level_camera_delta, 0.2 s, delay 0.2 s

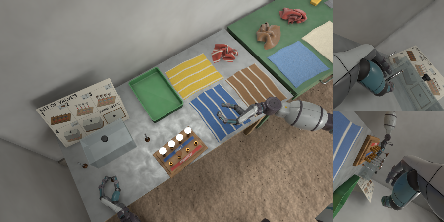R 234 1094 502, -90 1 44, -44 0 -90, 41, tips 21 27 153, 30 88 155, 6 89 154. L -380 1214 160, -5 6 100, 100 0 5, 24, tips 21 -36 153, 30 -80 155, 6 -80 155. Base. Camera 1268, -6 91 42, 100 6 0

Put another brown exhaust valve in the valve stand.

R500500500500500500501t500500500 L500500500500500500484t500492500i500510500m500510500
